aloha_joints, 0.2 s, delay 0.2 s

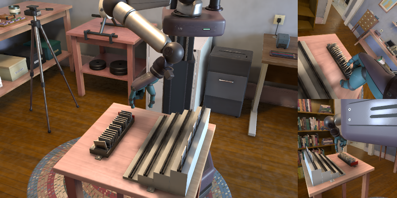R joints 64 96 69 105 50 -96 -48, 479 -189 144, 0 0 -100, 11 -99 0, 34, tips 15 13 124, 15 81 126, 6 44 72, -10 39 62, -21 39 57. Torso joints 879. Base. Camera 1408 -150 720, -86 -1 -51, -2 100 2
[1.110, 1.675, 1.207, 1.840, 0.872, -1.676, -0.844, 0.36, 0.015, 0.013, 0.124, 0.015, 0.081, 0.126, 0.006, 0.044, 0.072, -0.010, 0.039, 0.062, -0.021, 0.039, 0.057, 0.879, 0.000, 0.000, 0.000]

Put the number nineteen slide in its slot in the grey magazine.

[0.948, 1.583, 1.231, 2.017, 0.792, -1.502, -1.164, 0.36, 0.015, 0.014, 0.124, 0.015, 0.081, 0.126, 0.006, 0.044, 0.074, -0.010, 0.040, 0.065, -0.021, 0.039, 0.059, 0.879, 0.000, 0.000, 0.000]
